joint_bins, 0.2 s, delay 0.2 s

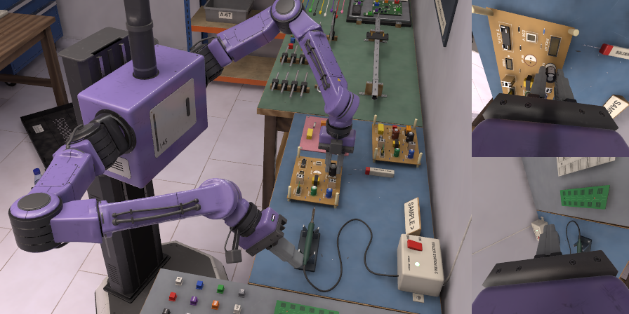R joints 115 70 68 118 52 55 119, 594 -247 953, 74 21 -64, -62 -17 -77, 0. L joints 130 35 40 100 -39 -75 -10, 518 207 851, 0 0 -100, 96 27 0, 20. Torso joints 637. Base. Camera 835 -920 1748, -39 70 -60, 87 49 -1

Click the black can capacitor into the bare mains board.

128 128 128 128 128 128 128 0 126 127 127 128 126 131 128 1 128 128 128 128
